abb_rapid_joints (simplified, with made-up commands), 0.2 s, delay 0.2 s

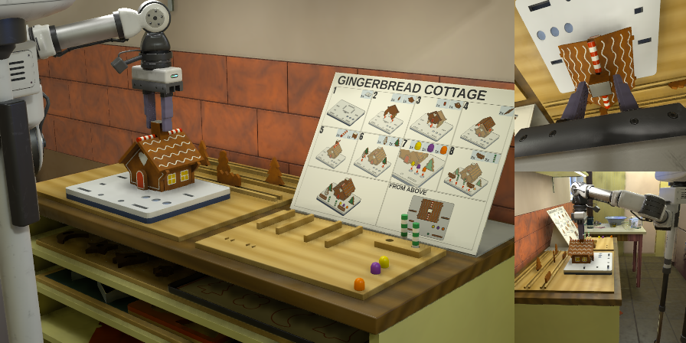R joints -63 104 75 104 72 100 145, 701 69 1015, 0 0 -100, 17 99 0, 41. Torso joints 588. Base. Camera -602 -1051 1360, 80 54 -26, 55 -83 -2
MoveAbsJ [-62.9,104.2,75.5,104.3,72.3,100.4,145.1], v10, fine, tool0;
g_MoveTo 40.5;
Set_torso [587.7];
Set_base [0.0,0.0,0.0];

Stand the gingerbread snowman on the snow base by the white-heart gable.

MoveAbsJ [-60.7,107.6,73.9,99.2,69.5,102.5,139.8], v150, fine, tool0;
g_MoveTo 31.5;
